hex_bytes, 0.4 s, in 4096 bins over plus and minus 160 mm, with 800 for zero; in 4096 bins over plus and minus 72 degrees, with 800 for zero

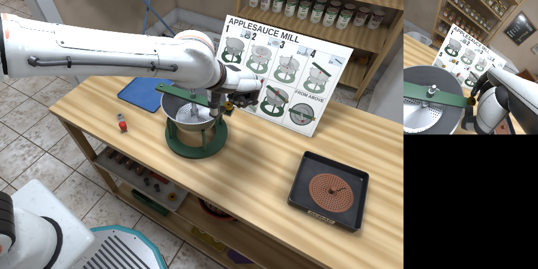R 60 547 515, 3 100 2, 72 -4 69, 15, tips 24 41 155, 24 93 157, 8 61 105, -14 57 94, -31 55 85. Base. Camera 729, -3 79 61, 100 3 0

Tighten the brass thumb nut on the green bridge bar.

80D8137FD80E8195A4E40800800800800800800800800800800800800800800800800800800
